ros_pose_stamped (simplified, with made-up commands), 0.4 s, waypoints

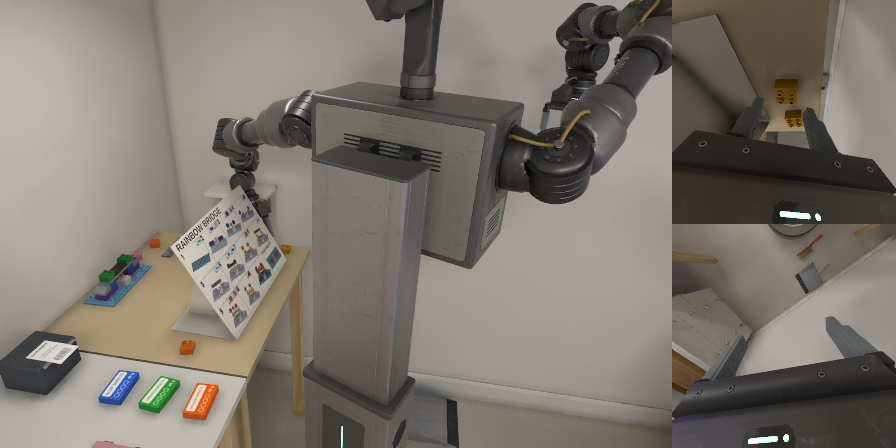R 562 -205 492, 0 0 -100, 0 100 0, 110. L 301 639 50, 0 -41 -91, 100 -1 0, 57. Base. Camera -767 -365 833, 75 49 -45, 56 -83 1
right_pose: {position: {x: 0.5623, y: -0.2051, z: 0.4923}, orientation: {x: 0.000, y: -1.000, z: 0.000, w: 0.001}}
right_gripper: {position: 0.1100}
left_pose: {position: {x: 0.3008, y: 0.6394, z: 0.0502}, orientation: {x: 0.694, y: 0.689, z: -0.147, w: 0.147}}
left_gripper: {position: 0.0566}
base: {forward: 0.0000, left: 0.0000, turn_left: 0.000}

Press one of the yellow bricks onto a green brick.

right_pose: {position: {x: 0.5625, y: -0.2050, z: 0.4922}, orientation: {x: 0.000, y: -1.000, z: 0.000, w: 0.001}}
left_pose: {position: {x: 0.3012, y: 0.6398, z: 0.0190}, orientation: {x: 0.694, y: 0.689, z: -0.148, w: 0.147}}
